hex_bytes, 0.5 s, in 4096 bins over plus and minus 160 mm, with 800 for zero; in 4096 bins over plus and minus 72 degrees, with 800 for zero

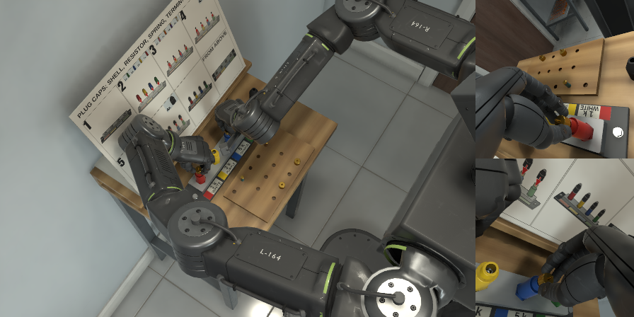R -46 1102 548, 0 100 0, -57 0 82, 8, tips 13 28 105, 21 49 106, 6 48 106, -9 35 51, -18 34 46. L -112 1102 449, 0 100 0, -99 0 -16, 9, tips 13 -27 105, 20 -48 106, 5 -49 105, -9 -34 51, -18 -34 46. Base. Camera 1189, -2 92 39, 100 2 0

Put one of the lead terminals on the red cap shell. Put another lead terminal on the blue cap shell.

8007F18118617D02DACAD7F479D80E80D85580E80185C81080080080080080080080B7FD8157AF82D2EEC987FB86380F80D7B68088007A580D800800800800800800800800800
